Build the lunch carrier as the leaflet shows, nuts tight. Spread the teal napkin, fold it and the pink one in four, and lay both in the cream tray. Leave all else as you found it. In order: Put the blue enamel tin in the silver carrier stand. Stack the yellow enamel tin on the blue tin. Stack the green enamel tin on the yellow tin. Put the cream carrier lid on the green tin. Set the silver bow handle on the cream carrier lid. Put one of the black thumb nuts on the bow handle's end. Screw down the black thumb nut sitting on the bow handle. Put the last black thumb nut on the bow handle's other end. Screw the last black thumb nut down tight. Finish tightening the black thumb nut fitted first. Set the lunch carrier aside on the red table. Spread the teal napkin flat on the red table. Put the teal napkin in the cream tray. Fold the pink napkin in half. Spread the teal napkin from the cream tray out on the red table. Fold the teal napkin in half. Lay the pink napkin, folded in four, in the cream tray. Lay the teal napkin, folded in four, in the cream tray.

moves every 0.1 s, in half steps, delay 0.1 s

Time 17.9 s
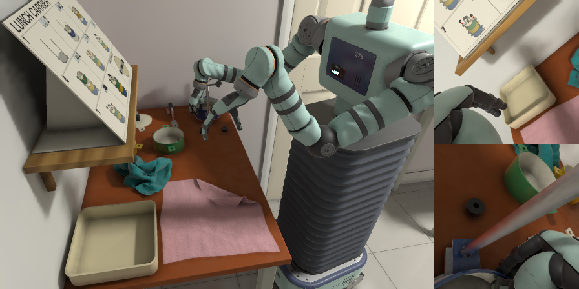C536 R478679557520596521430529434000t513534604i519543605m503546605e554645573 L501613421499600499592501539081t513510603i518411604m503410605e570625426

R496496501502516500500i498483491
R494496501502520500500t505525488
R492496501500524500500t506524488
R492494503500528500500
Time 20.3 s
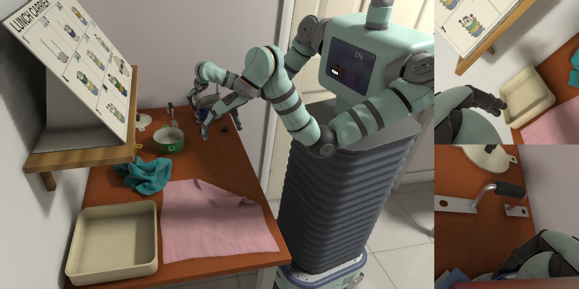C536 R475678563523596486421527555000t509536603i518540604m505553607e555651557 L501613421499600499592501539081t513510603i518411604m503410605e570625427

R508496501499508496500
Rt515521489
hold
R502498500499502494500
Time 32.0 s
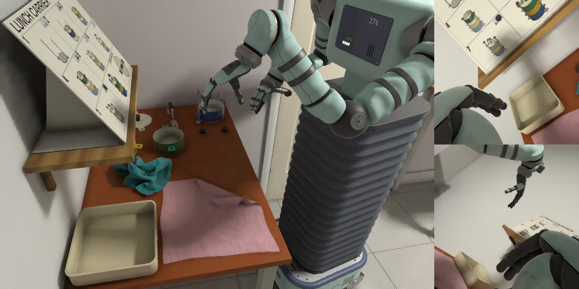C536 R534645504462569439462428442022t513522605i518556606m504556605e616623587 L501594421499600500592501539081t513510603i518411604m503410605e576598411

R502536500e493536507 L502536500e493548511
R502536500e493536507 L502538500e493548511
R502534500e495536507 L502536500e491548511
R502536500500500500500e495536505 L504536499e492550513
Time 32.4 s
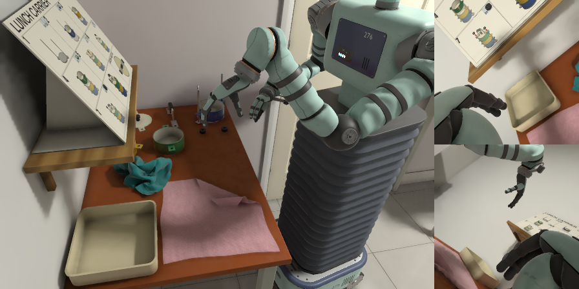C536 R534655504462570439462428442022t513522605i518556606m504556605e614631589 L500604421499600500592501539081t513510603i518411604m503410605e574609413

R502538500e497536504 L504538498500500500500e492550515
R504538499e496536502 L502538500e492550517
R504536499e498536502 L502536500e490550519
R502538500e498536500 L504536499e491552521
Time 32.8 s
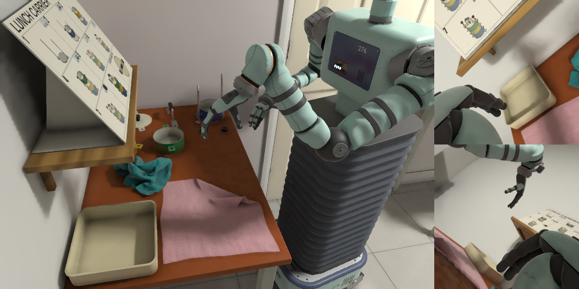C536 R534662504462570439462428442022t513522605i518556606m504556605e613639590 L500612420500600500592500539081t513510603i518411604m503410605e573621416

R502538500e498536498 L502536500e489552524
R502536500e500538498 L502538500e489552528
R502538498e501538496 L504538499e488554534
R502536498e499538496 L504534499e487550542
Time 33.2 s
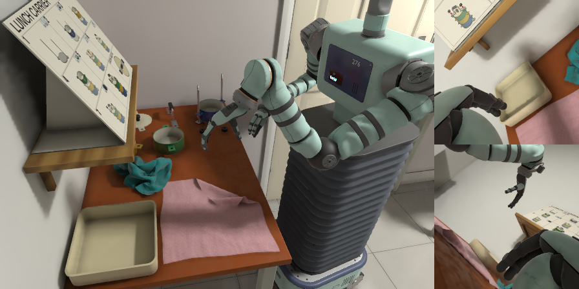C536 R534671504462570439462428441022t513522605i518556606m504556605e613647590 L500621420500600500592500539081t513510603i518411604m503410605e570633422

R502526500e498532502 L504526499e484542546
R502514500e499524504 L504514499e483528544
R504504499 Le490512535
hold
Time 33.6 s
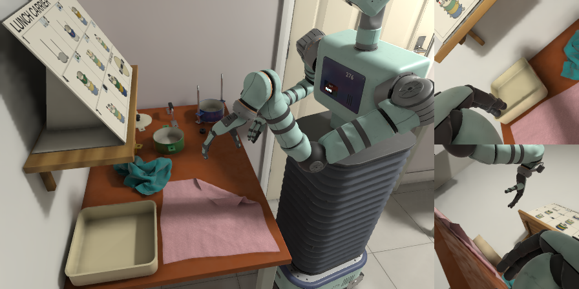C536 R534679504462570439462428441022t513522605i518556606m504556605e613654590 L501628420500600500592500539081t513510603i518411604m503410605e567642431

hold
R502500498
hold
L502500500
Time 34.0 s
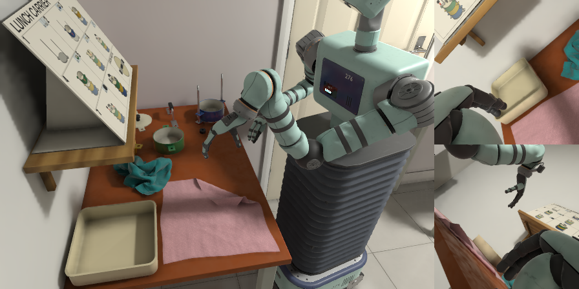C536 R534679504462569439462428442022t513522605i518556606m504556605e613654590 L501628421499600499592501539081t513510603i518411604m503410605e567642434

B501500495
B503499486
B506497474
B509495462
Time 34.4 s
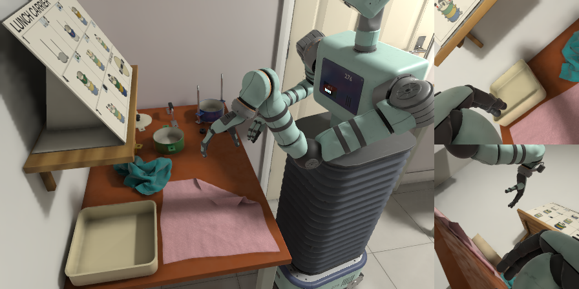C536 R534679505460569440461428442022t513522605i518556606m504556605e614654590 L499628423499600499593501537081t513510603i518411604m503410605e565642435

B511494451
B513493443
B515492436
B516491429
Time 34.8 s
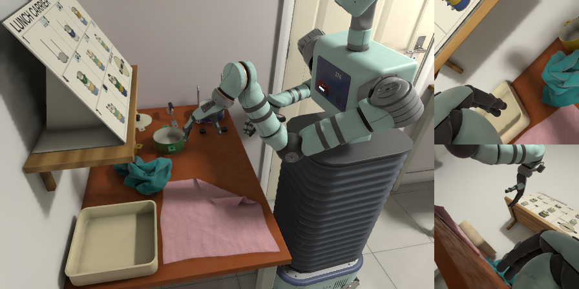C536 R531679518453570446453428448022t513522605i518556606m504556605e623654591 L485628441500600500597500524081t513510603i518411604m503410605e552642444

B516490425
B517490424
B517490424
B517490426
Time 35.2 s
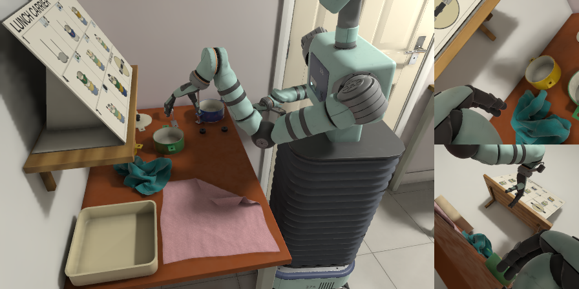C536 R530679539442570458443428460022t513522605i518556606m504556605e636654589 L469628474499600500600501502081t513510603i518411604m503410605e535642462

B516491430
B514492436
B512493444
B511494453
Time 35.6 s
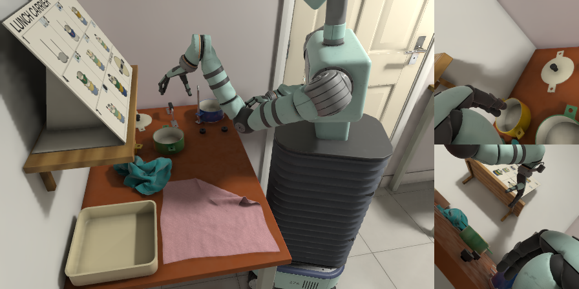C536 R534679556435570470436428472022t513522605i518556606m504556605e649654584 L461628505500600500598500482081t513510603i518411604m503410605e522642482

B508496463
B506497475
B503498487
hold
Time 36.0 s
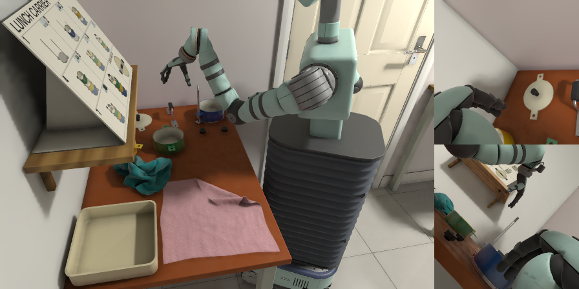C536 R538679569431570479433428481022t513522605i518556606m504556605e655654581 L459628528499600500595500469081t513510603i518411604m503410605e517642494

hold
hold
hold
hold
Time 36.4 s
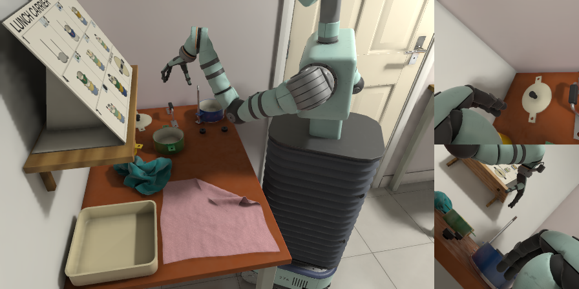C536 R539679569431569480433428481022t513522605i518556606m504556605e656654581 L459628529499600500595501468081t513510603i518411604m503410605e517642495

hold
L502492502501500504500
L507478511504500512500e491498491
L513462527508500519500e482498484
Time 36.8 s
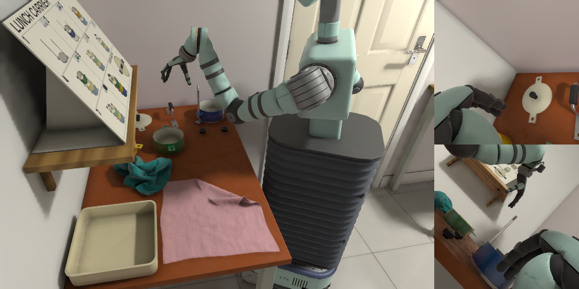C536 R539679569431570480433428481022t513522605i518556606m504556605e655654581 L459627529498600500595502468081t513510603i518411604m503410605e517642495

L524452545511502527500e475496475
L540454561514506532500e470494468
L557466571516512534500e464494458
L576492575516518532500e462494452
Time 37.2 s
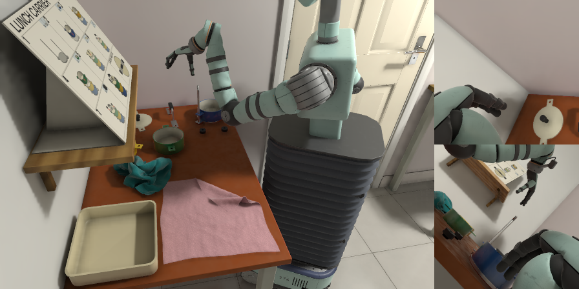C536 R539679569431570480433428481022t513522605i518556606m504556605e655654581 L463619540479597507592522467081t513510603i518411604m503410605e512641490

L592524573513524525500e463492448
L598558560508530515500e465490444
L598588540502530504500e467490444
L593606518498528496500e471490445
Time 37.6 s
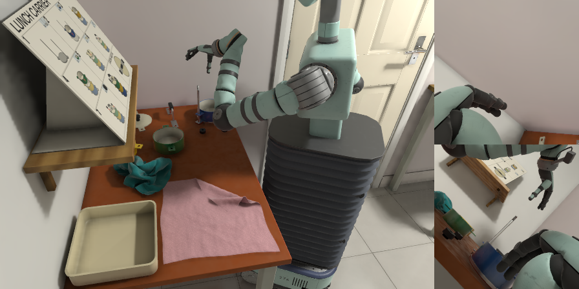C536 R539679569431570480433428481022t513522605i518556606m504556605e655654581 L481623556462590520579543456081t513510603i518411604m503410605e504639479

L580608498495524491500e476490451
L564596484492518487500e481490458
L546572480492512487500e486492470
L526542485495508491500e492494481
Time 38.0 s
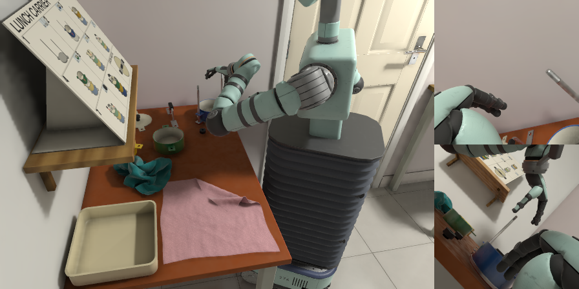C536 R539679569431570480433428481022t513522605i518556606m504556605e655654581 L499646558469592523572538442081t513510603i518411604m503410605e499637469

L511516493e497498490
Le500500498
hold
hold
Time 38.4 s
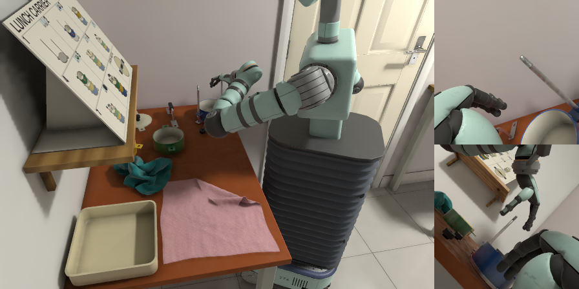C536 R539679569431570480433428481022t513522605i518556606m504556605e655654581 L502652556474594522571534439081t513510603i518411604m503410605e498637466

hold
hold
L501494496
hold
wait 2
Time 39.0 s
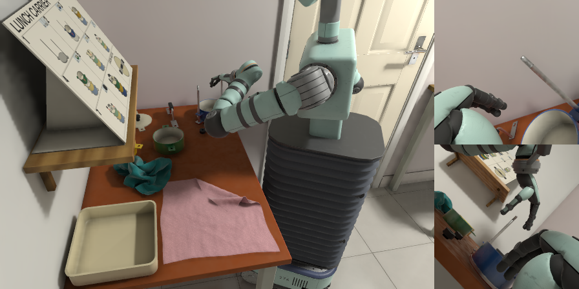C536 R539679569431570480433428481022t513522605i518556606m504556605e655654581 L502652556474594522571534439081t513510603i518411604m503410605e498637466

L502510498t500495501i500505501m500506500
L502526498t500489501i500511501m500511500
L502540498502500500500i500512501m500512500
L502546498t500487500i500512500m500512500e504510487
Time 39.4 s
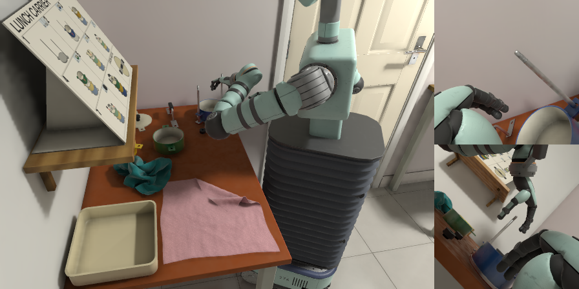C536 R539679569431570480433428481022t513522605i518556606m504556605e655654581 L502656556474594522571534439073t513503605i518419606m504418605e499638466

L502538498t500488500i500511500m500512500e503506492
L502526498t500488500i500511500m500512500e501506496
L502512498t500487500i500511500m500512500
Lt500488500i500511500m500512500
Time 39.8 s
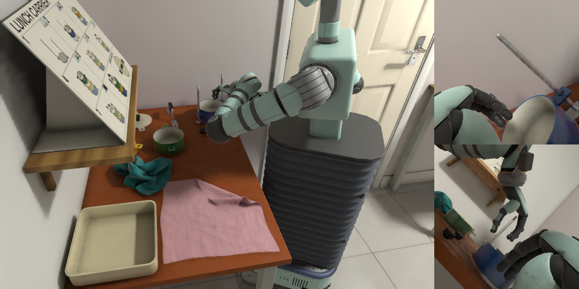C536 R539679569431570480433428481022t513522605i518556606m504556605e655654581 L502664556474594522571534439046t513490605i518432606m504432605e500640464

Lt500490500m500510500
Lt500497500i500506500m500505500
L502498498t500497500i500504500m500503500
Lt500497499i500504499m500502499
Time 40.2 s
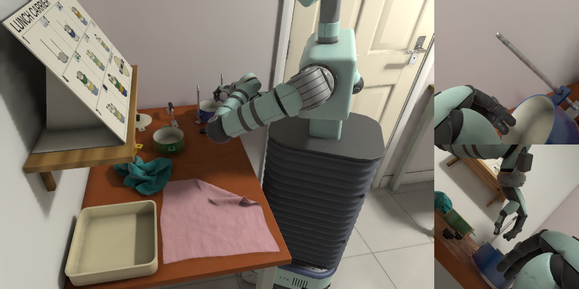C536 R539679569431570480433428481022t513522605i518556606m504556605e655654581 L502664556474594522571534439026t513480605i518442606m504442605e500640464

L502502498t499500500i500501500m500501500
L500512498t500496499i500504499m500502499
L499526496t501485496i500510497m500505498
L498536496t501500500i500501500m500499500
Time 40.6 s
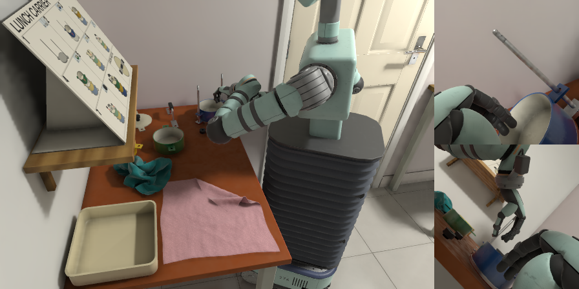C536 R539679569431570480433428481022t513522605i518556606m504556605e655654581 L502667556474594522571534439020t513478604i518445605m504444605e500641463

L498540496t500502501i500497501m500499501e505506493
L499538496e503504496
L502532498e504506498
L502526498
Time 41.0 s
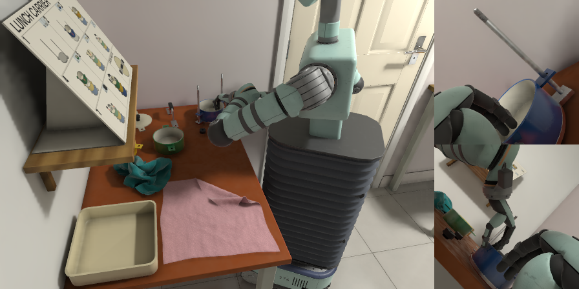C536 R539679569431570480433428481022t513522605i518556606m504556605e655654581 L502676555474594522571534439020t513477604i518445605m504444605e501642462

L502520498i500499500
hold
hold
Lt500498500i500502500m500501500
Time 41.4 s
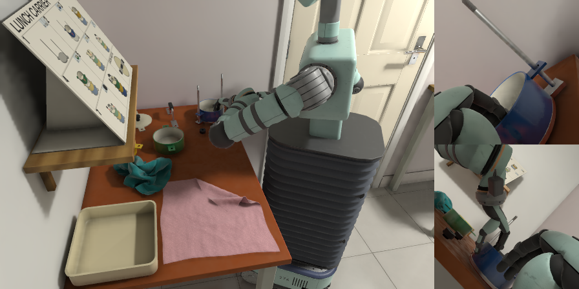C536 R539679569431570480433428481022t513522605i518556606m504556605e655654581 L502680555474594522571534439021t513477605i518444605m504444605e502644461

Lt500494500i500505500m500505500
Li500505500
Lt500495500i500506500m500505500
Lt500495500i500506500m500505500
Lt500495500i500506500m500505500
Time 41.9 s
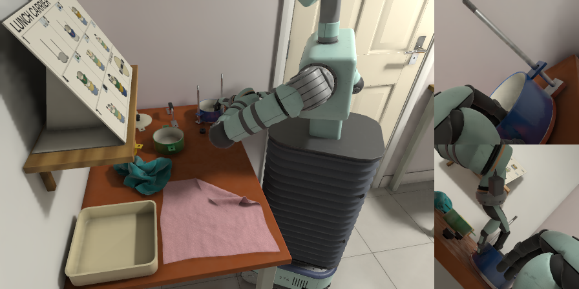C536 R539679569431570480433428481022t513522605i518556606m504556605e655654581 L502679555474594522571534439010t513472605i518450606m504449605e502644461

Lt500495500i500506500m500505500
Lt500500499i500506500m500506500
Lt500497499i500504499m500501499
Lt501487495i499508496m500503497
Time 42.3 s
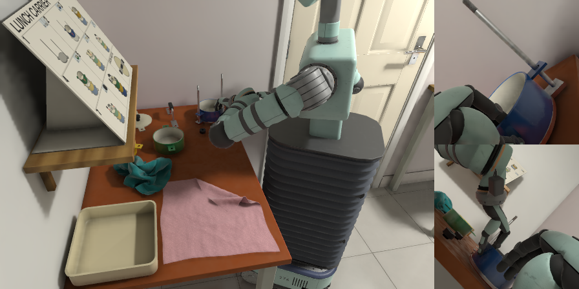C536 R539679569431570480433428481022t513522605i518556606m504556605e655654581 L502679555474594522571534439003t513470605i518454606m504454606e502644461

L502498498t502477491i499513493m500505496
Lt503473487i499515492m500508496
Lt503475488
hold
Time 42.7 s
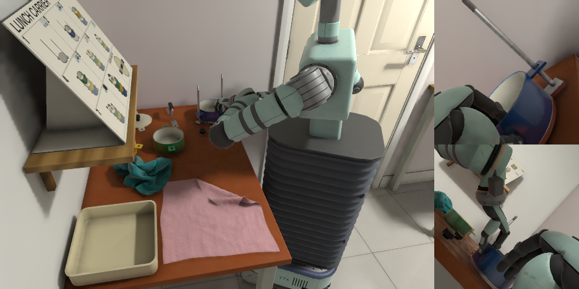C536 R539679569431570480433428481022t513522605i518556606m504556605e655654581 L502680555474594522571534439000t512467604i517456605m503454605e502644461

Lt504477489i500516492
hold
hold
L499496494500504500500
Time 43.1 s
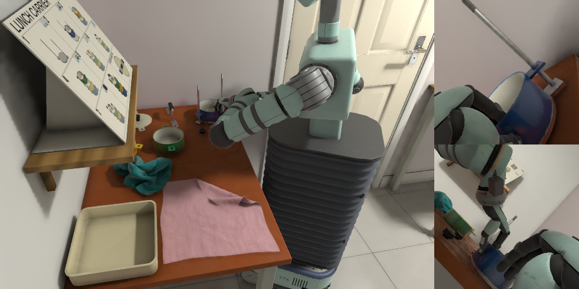C536 R539679569431570480433428481022t513522605i518556606m504556605e655654581 L502680555474594522571534439000t512467604i518456605m503454605e502644461

L499496490500508500500
L496496486500510500500
L494496483500514500500
L493496479500518502500
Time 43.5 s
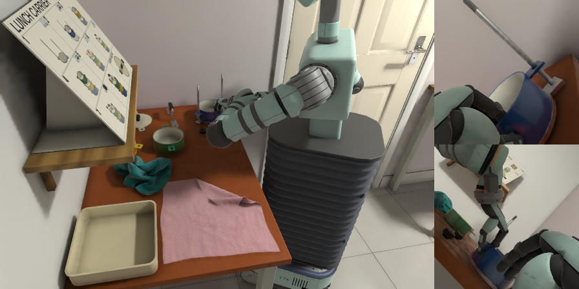C536 R539679569431570480433428481022t513522605i518556606m504556605e655654581 L501680554476594523568533434000t513466604i519456605m503454605e500642459

L491496475502520502500e475462465
L488496471502524500500
L486496468500526500500
L484498468500528500500t501478489m501509495
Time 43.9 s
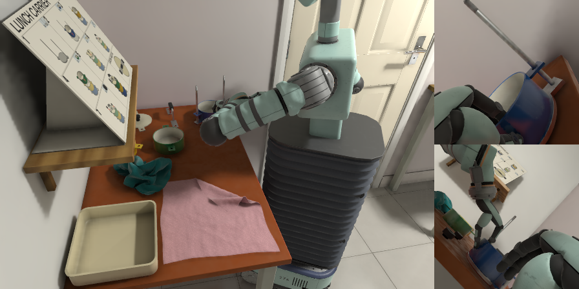C536 R539679569431570480433428481022t513522605i518556606m504556605e655654581 L499680549480594528556534424000t514466604i519455605m503454605e495634452

L482498468500530500500
L482496470500528500500
L485496474500526500500
L485496478500524500500
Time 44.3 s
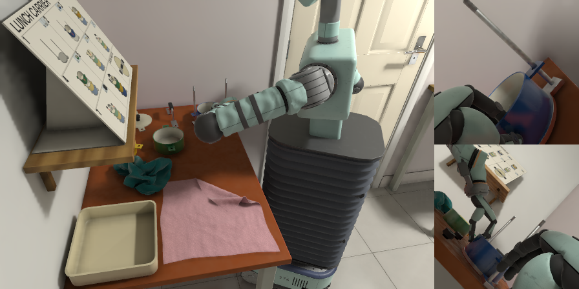C536 R539679569431570480433428481022t513522605i518556606m504556605e655654581 L496680544486594531538534414000t514466604i519455605m502454605e492625443

L485496480500520500500
L488496481500516500500
L490496483500512500500
L492498487500508500500
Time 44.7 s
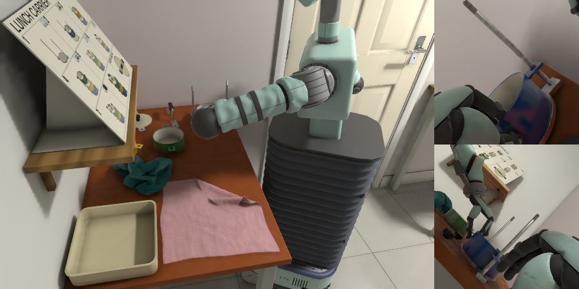C536 R539679569431570480433428481022t513522605i518556606m504556605e655654581 L494680541491594532526534409000t514466604i519455605m502454605e490618439

L495498491502506500500
L497496492502504502500
Lt500478490m502510495
L499496496500500500500
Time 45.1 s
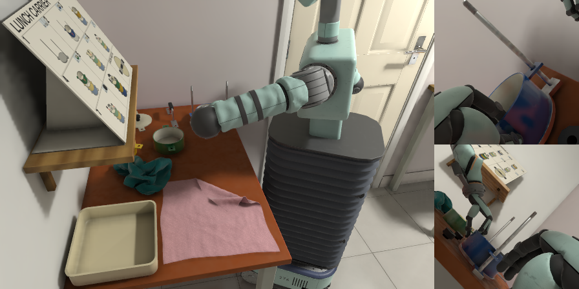C536 R539679569431570480433428481022t513522605i518556606m504556605e655654581 L493680540492594533522534409000t514466604i519455605m502454605e490616437

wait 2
Lt500483493i498513494m500507497
Lt500494498i499505498m500502499
Lt500501500i500499500m500499500
Lt500501500i500499500m500499500
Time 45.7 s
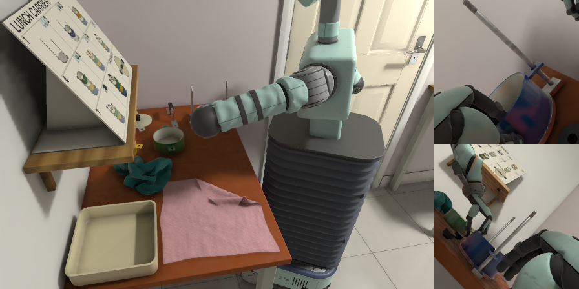C536 R539679569431570480433428481022t513522605i518556606m504556605e655654581 L493680539492594533522534409000t514467604i519455605m504454605e490616437

Lt500502500i500498500m500498500
Li500498500m500498500
Lt500505500i500494500m500494500
Lt499508500i500491500m500492500
Li499492500
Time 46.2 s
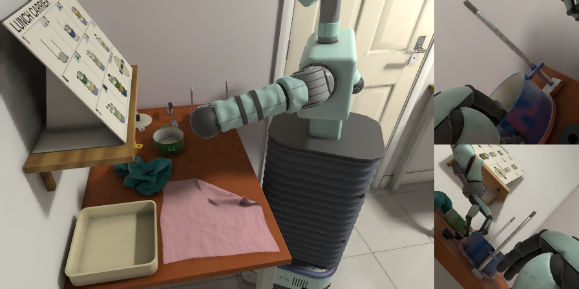C536 R539679569431570480433428481022t513522605i518556606m504556605e655654581 L493679539492594533522534409006t514470604i519452605m504450606e490616437

hold
hold
hold
Lt500501500
L502496500m499500500
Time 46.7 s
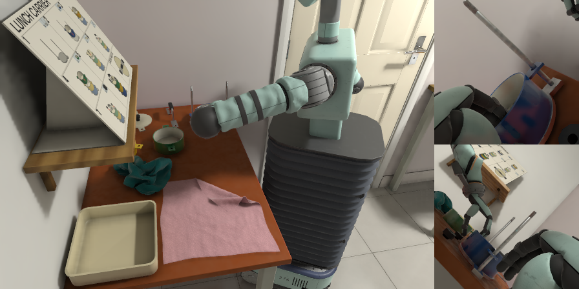C536 R539679569431570480433428481022t513522605i518556606m504556605e655654581 L493679539492594533522534409021t513477604i518444605m504444606e490616437

L502494500
L502482500
L502470498e492470503
L502454498
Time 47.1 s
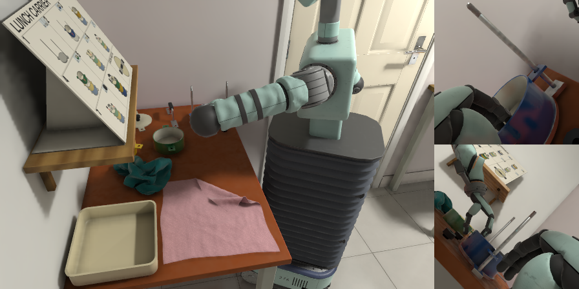C536 R539679569431570480433428481022t513522605i518556606m504556605e655654581 L493677539492594533522534409021t513477604i518444605m503444606e490615437

L500444500
L502450500
L502464498
L502480498
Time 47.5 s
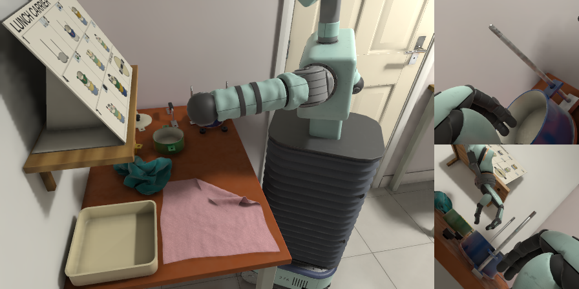C536 R539679569431570480433428481022t513522605i518556606m504556605e655654581 L493667539492594533522534409021t513477604i518444605m503444606e488606437

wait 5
L502498500
hold
hold
L498496498500492500500
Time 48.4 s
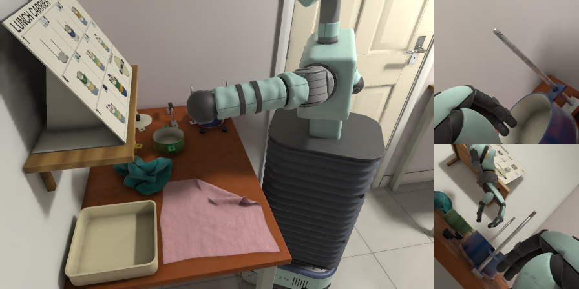C536 R539679569431570480433428481022t513522605i518556606m504556605e655654581 L493666539492594533522534409021t513477604i518444605m503444606e488604437

L493496495500484500500
L489496493500476500500
L485498492500468502500
L483498490500464502500
